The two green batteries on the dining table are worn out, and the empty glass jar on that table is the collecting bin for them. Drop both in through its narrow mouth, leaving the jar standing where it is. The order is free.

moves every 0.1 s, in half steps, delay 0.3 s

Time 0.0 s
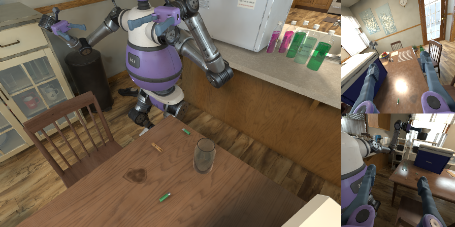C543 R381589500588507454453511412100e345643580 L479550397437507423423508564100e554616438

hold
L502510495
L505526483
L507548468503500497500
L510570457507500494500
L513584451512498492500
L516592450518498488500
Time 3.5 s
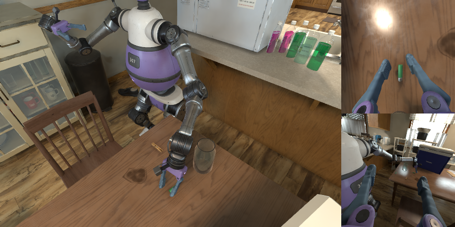C543 R381589500588507454453510412100e345643580 L495685338474590466421500561038e528638435

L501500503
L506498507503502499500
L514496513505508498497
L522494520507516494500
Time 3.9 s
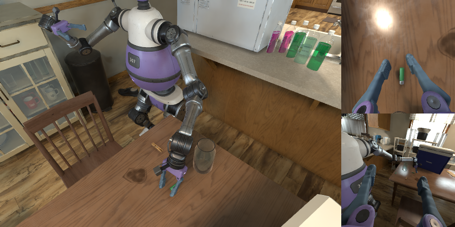C543 R381589500588507454453510412100e345643580 L495685339474590466421500561038e529639435

L528492526510524493496
L529492528510526491500
L528494526509524491500
L520500520508516492500
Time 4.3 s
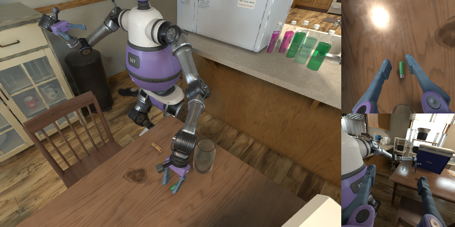C543 R381589500588507454453510412100e345643580 L499684343474593474428500570034e532637435

L512508512504510495500
L507508505
hold
hold
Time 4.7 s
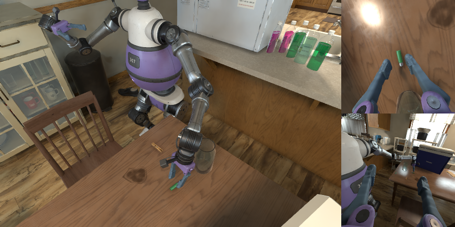C543 R381589500588507454453510412100e345643580 L504684347476595482438500579034e535635435

hold
hold
L496512500
L494526499
L492534499
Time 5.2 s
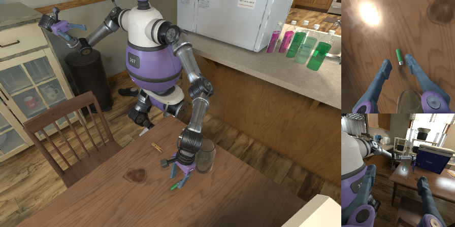C543 R381589500588507454453510412100e345643580 L504684347476595482438500579034e535635435

L491536496500502500500
L491530496
L495522496
L496514498
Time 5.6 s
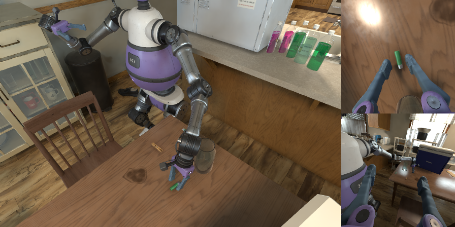C543 R381589500588507454453510412100e345643580 L502691347476595482439499579034e532637435

L498510499500500500466
L498506499
L501506498
L500508500
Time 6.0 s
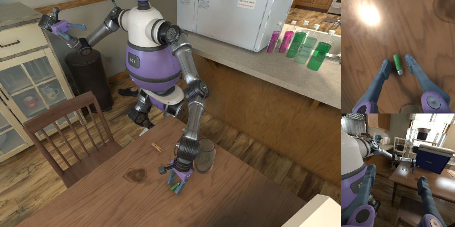C543 R381589500588507454453510412100e345643580 L501694346476595482439499579034e530637435

hold
L499504502
hold
hold
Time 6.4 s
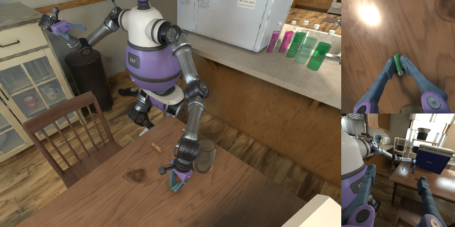C543 R381589500588507454453510412100e345643580 L501695346476595482439500579012e530637435

hold
L499488502
L501468503500498500500e508498501
L507438503500490500500e520494504
L509420509500482500500
L517416512500474500500
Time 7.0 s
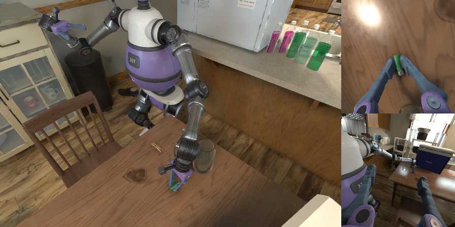C543 R381589500588507454453511412100e345643580 L501693346476596482439500579011e531637435

L520420513499468502500
L523426517499466502500
L528430521501466503500
L533434525502464501500e537486514
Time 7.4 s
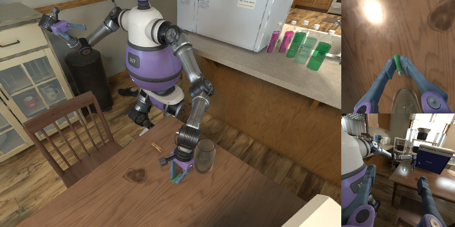C543 R381589500588507454453510412100e345643580 L505674349480595477425500566011e539634437

L537436530500464500500e537490516
L542442534500466500500e539490520
L546446535500466500500e538492523
L550454540500464500500e534498526
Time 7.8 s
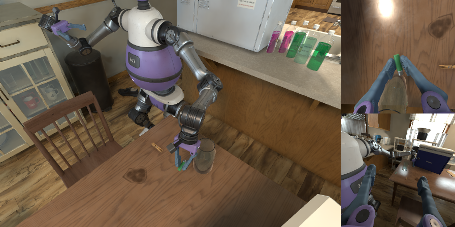C543 R381589500588507454453510412100e345643580 L511661353485595473411500546011e548631440

L555464544500466500500e531508529
L560478548500470500500e530516535
L560490548500476500500e535514540
L550500540501484498500e534506537
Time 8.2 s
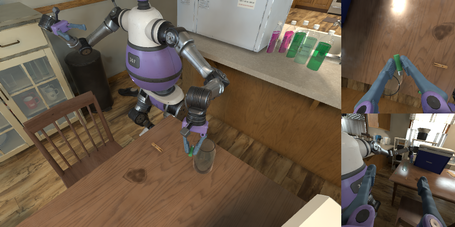C543 R381589500588507454453510412100e345643580 L521649362493595468402500521011e556631446

L533508525e525500527
L517508512e513498515
Le505498504
hold
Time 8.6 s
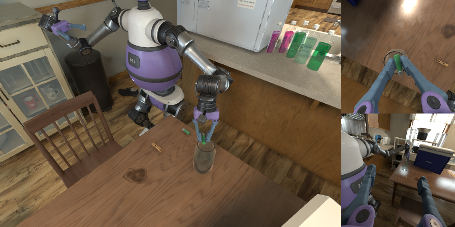C543 R381589500588507454453510412100e345643580 L532647371498594467400500506011e563633454

L500500500
hold
hold
L501512494
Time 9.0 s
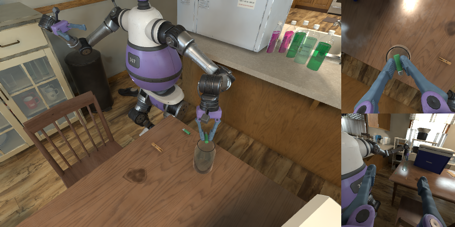C543 R381589500588507454453510412100e345643580 L534648372498595467400500506011e564633455

L502524490
L503532493
L502538496
L501532498
L500522500500500500510
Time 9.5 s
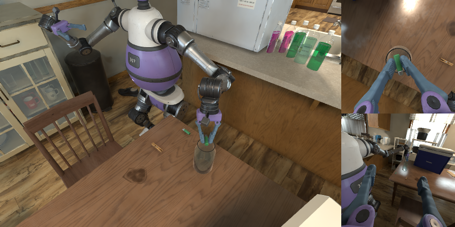C543 R381589500588507454453510412100e345643580 L534652371498595468400500506011e564634455

L500510500
hold
L500500500
hold
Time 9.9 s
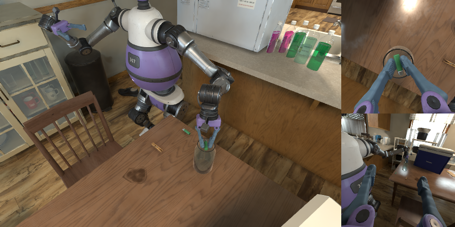C543 R381589500588507454453510412100e345643580 L534657370498595468400500506012e563636456

hold
hold
hold
L499482502
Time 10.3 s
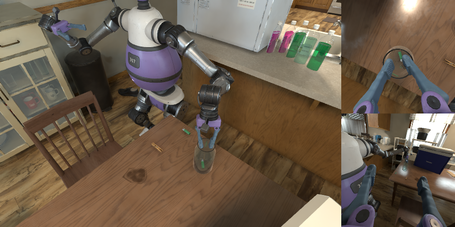C543 R381589500588507454453510412100e345643580 L534657370498595468400500506021e563636457

L498464510
L488462541500496500500
L479472572500488500506e520506529
L473492591500480500500e535500544
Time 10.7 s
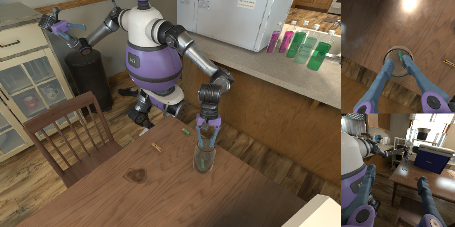C543 R381589500588507454453511412100e345643580 L534653371498595467400500506021e564635456

L470514598500476500512e540494553
L471532601502472501500e539490555
L472540599502470501504e536486551
L471548594502472501500e525496546
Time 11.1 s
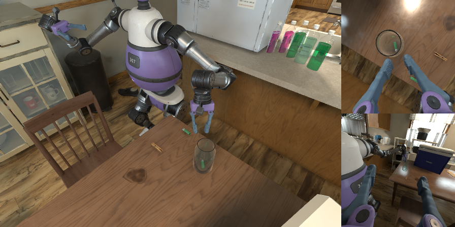C543 R381589500588507454453511412100e345643580 L528651389502594467400500493033e570636465

L472554593502472501500e523494543
L474562589502470501500e516498538
L477570582502472501500e509508535
L482578566502476501500
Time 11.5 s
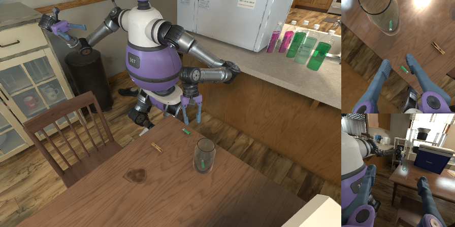C543 R381589500588507454453510412100e345643580 L521663413510594468405500469037e576634476

L486580551502482501500
L492566529502490501500
L498546510
L502524501
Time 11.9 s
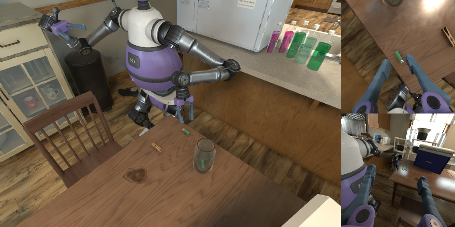C543 R381589500588507454453510412100e345643580 L518678425515594471411500455037e578637483

hold
hold
hold
hold
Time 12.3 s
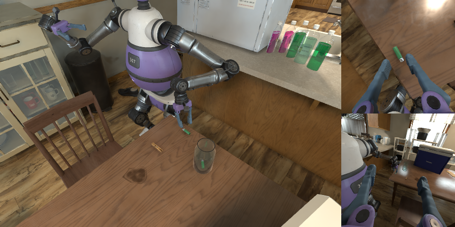C543 R381589500588507454453510412100e345643580 L518684427515595471412500453037e577638484

L503512493
L504524486
L505532483
L507536484
L506530487
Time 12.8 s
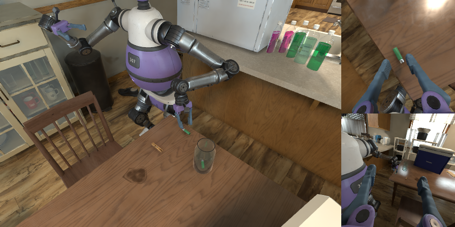C543 R381589500588507454453510412100e345643580 L518687425515595472412500453037e577638484

L503522493
L502514496
L503510499500500500463
L501506498
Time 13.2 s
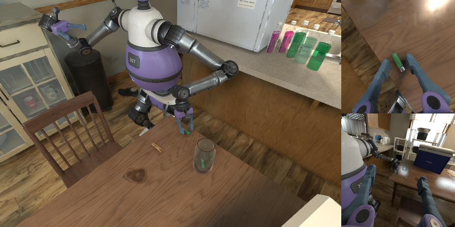C543 R381589500588507454453510412100e345643580 L519693422515595472412500453037e577639484

L501506498
hold
hold
hold
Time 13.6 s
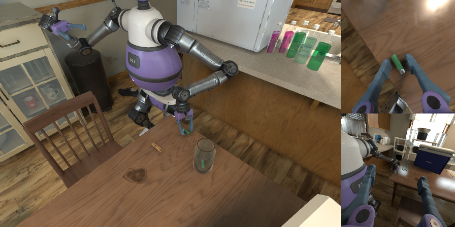C543 R381589500588507454453510412100e345643580 L520694422515595471411500453015e576639484

hold
hold
L502484501
L503462499500500500500e506486496
L503432488
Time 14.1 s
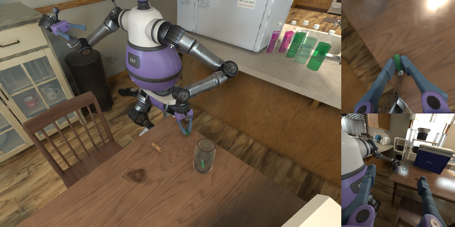C543 R381589500588507454453510412100e345643580 L520695422515595471411500453011e576640484

L505410478500504500500
L510404467500508500500
L513404456500510500500
L516410444499510497500
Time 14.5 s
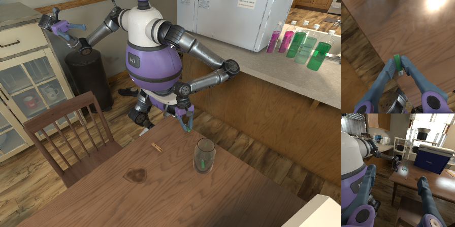C543 R381589500588507454453510412100e345643580 L521681419514595471411500455011e577636482

L518416436499510497500
L522426426500508500500
L525434419500508500500
L525444413498510499500
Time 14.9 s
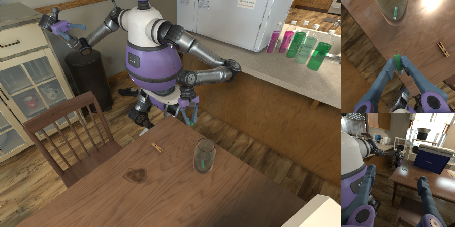C543 R381589500588507454453510412100e345643580 L524661408513595470408500462011e576632473

L527456409498510499500
L529470406498508499500e492454459
L526486411498506499500
L519498432
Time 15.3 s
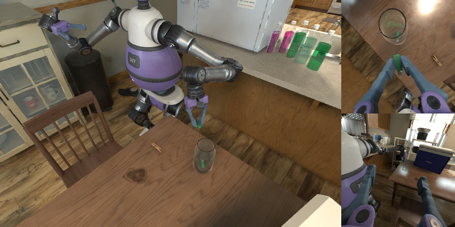C543 R381589500588507454453510412100e345643580 L530648389510595470405500468011e574624462

L513506456
L508508477
hold
hold
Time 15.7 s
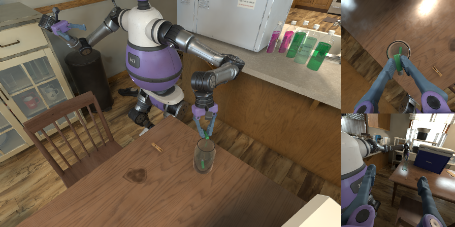C543 R381589500588507454453511412100e345643580 L534647374510595469404500471011e571616455

hold
hold
L501512494
L501524487
L500534489
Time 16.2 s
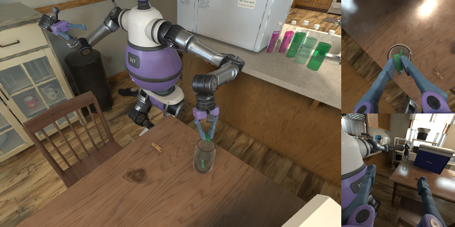C543 R381589500588507454453510412100e345643580 L535647373510594468404500471011e571616455

L501538494
L501532498
L500522500500502500510
L500512500
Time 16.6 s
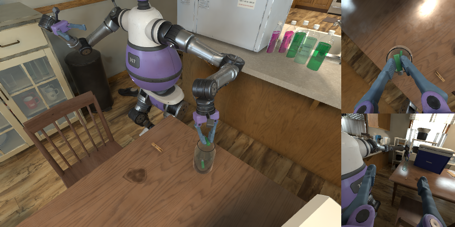C543 R381589500588507454453510412100e345643580 L535653371510594469404500471011e571616455

hold
hold
hold
hold
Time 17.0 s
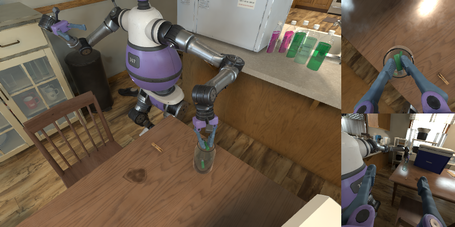C543 R381589500588507454453510412100e345643580 L535657370510594469404500472021e571616455

hold
hold
hold
L500488500
